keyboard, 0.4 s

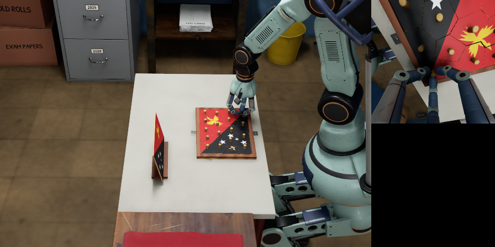R 214 1151 1389, 0 100 1, -66 0 75, 14, tips 0 -15 146, 13 7 146, -12 7 146. Base. Camera 1178, 1 66 75, 100 -1 0

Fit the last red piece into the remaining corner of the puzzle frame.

> r13 s1 z3 thumb 0 -1 1 index 1 0 0
